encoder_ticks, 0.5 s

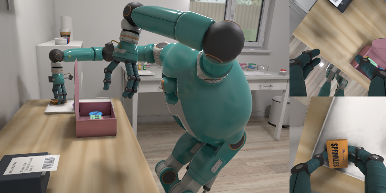R joints 98 63 -63 63 -94 89 88, 639 -342 22, 0 0 -100, -40 92 0, 42, tips 0 -30 146, 12 29 147, -12 29 147. L joints 120 90 -62 126 -79 99 5, 446 263 221, 25 9 -96, 50 -86 5, 81, tips 0 50 146, 12 -49 147, -12 -49 147. Torso joints 367. Base. Camera 595 982 402, -31 -91 -27, -95 31 4
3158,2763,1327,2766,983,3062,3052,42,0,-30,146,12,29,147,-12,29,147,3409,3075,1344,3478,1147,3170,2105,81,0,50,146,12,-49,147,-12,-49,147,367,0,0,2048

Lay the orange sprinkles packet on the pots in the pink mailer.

3176,2774,1332,2779,989,3085,3054,26,0,-21,143,12,22,145,-12,22,145,3409,3076,1344,3478,1148,3170,2105,81,0,50,146,12,-49,147,-12,-49,147,367,0,0,2048
